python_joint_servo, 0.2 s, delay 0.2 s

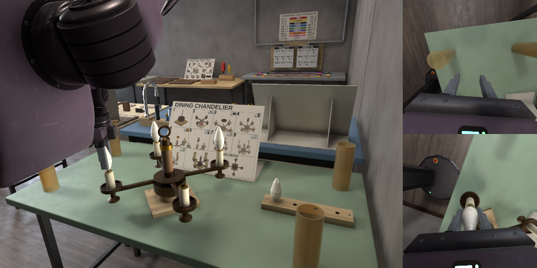R joints 113 -12 -122 100 -52 17 -95, 355 92 966, 1 -2 -100, 90 43 0, 33. L joints 112 58 -124 85 -76 12 9, 511 405 1018, 0 0 -100, 96 -26 0, 46. Torso joints 810. Base. Camera -231 -474 1308, 87 37 -33, 37 -93 -5
right.servo_j([1.978, -0.211, -2.121, 1.737, -0.901, 0.289, -1.654])
right.gripper.move(0.033)
left.servo_j([1.953, 1.017, -2.158, 1.480, -1.334, 0.216, 0.163])
left.gripper.move(0.046)
torso.move(0.810)
base.move(0.000, 0.000, 0.000)

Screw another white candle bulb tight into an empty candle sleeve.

right.servo_j([1.896, -0.165, -2.052, 1.723, -1.010, 0.231, -1.199])
right.gripper.move(0.025)
